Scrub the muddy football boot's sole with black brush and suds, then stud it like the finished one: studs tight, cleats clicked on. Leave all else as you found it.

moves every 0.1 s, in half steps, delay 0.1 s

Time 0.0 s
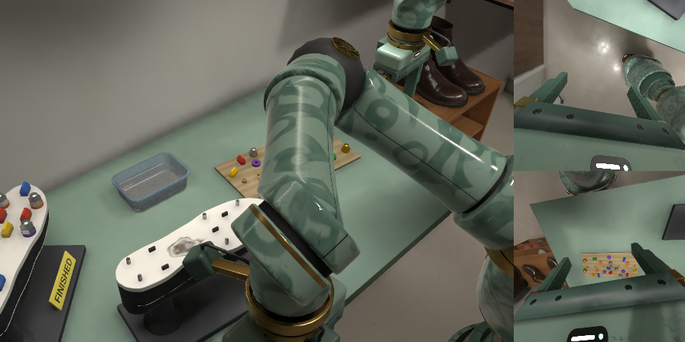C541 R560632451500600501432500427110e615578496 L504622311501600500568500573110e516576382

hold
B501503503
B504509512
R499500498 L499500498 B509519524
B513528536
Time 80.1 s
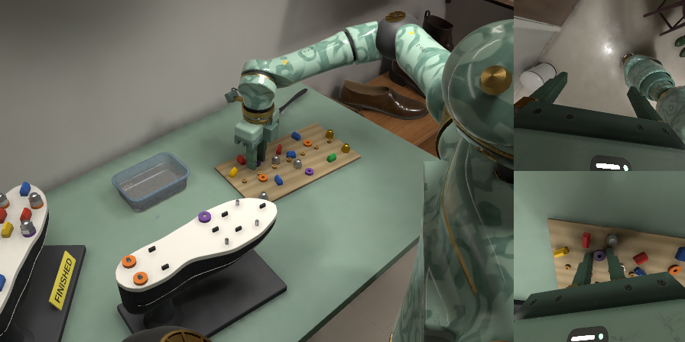C541 R499692481500600500555500584020e567615488 L506622218501600500523500597110e482576286

hold
hold
hold
R500484500
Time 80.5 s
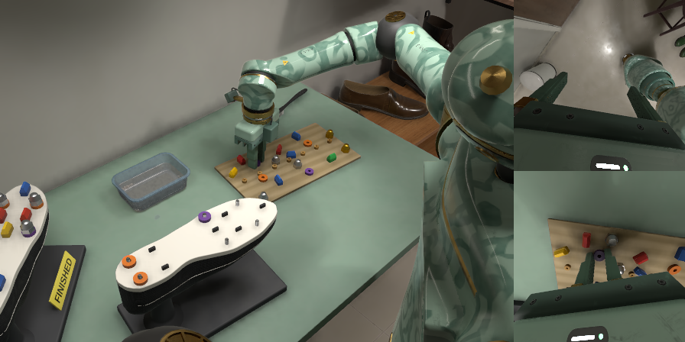C541 R499692481500600500555500584019e567615488 L506622218501600500523500597110e482576286

R501468496
R499446479
R497432458
R494430436
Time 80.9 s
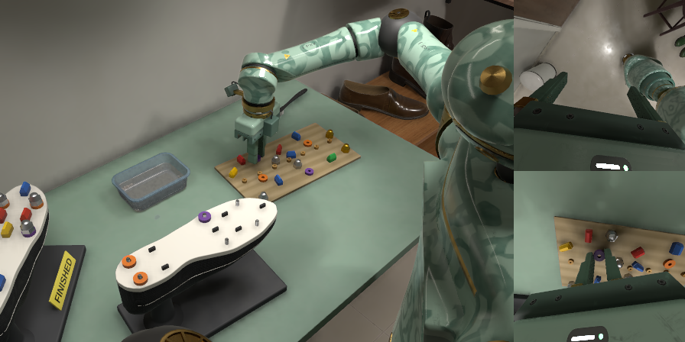C541 R499684478500600500555500584019e568612488 L506622218501600500523500597110e482576286

R490436419
R490440413
R490440413
R490440411e459476489
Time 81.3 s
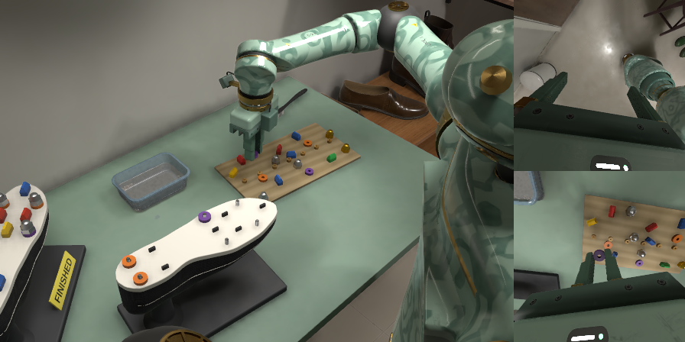C541 R497671461500600501555499584019e563608487 L506622217501600500523500597110e482576286

R490440411e454472486
R490440411e447470480
R490440411
R490442413
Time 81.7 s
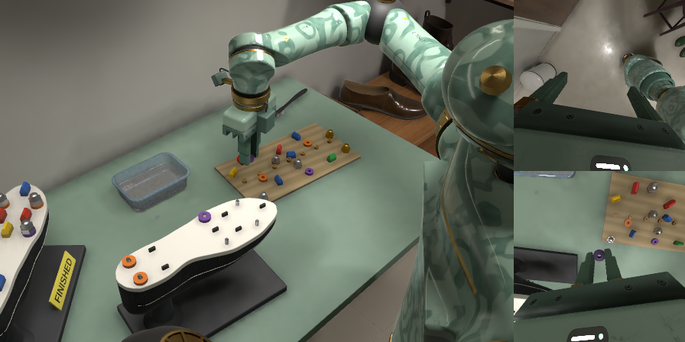C541 R494658443500600501555500584019e552602483 L506622217501600500523500597110e482576286

R490444411
R489448408
R487456406
R489472400
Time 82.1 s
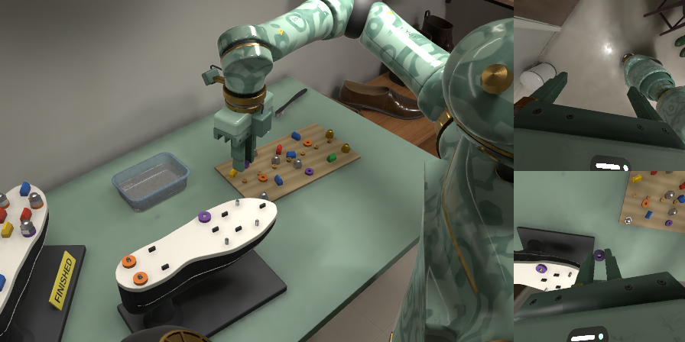C541 R491647424500600501555500584019e538596475 L506622218501600500523500597110e482576286

R487488398498498499500
R488498396
R488500396498500499500
R489504400
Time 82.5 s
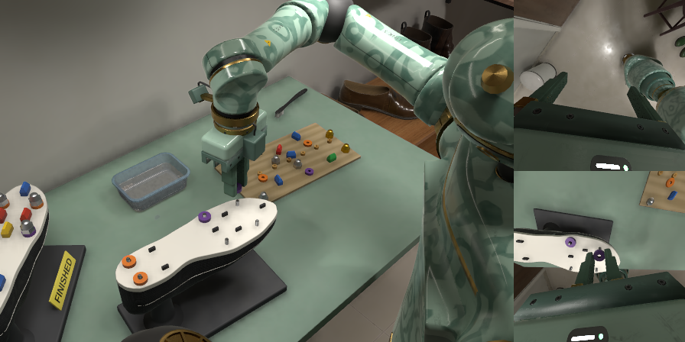C541 R488644402500600501554500584019e523595461 L506622218501600500523500597110e482576286

R490510413
R492518442
R497524472
R500518494
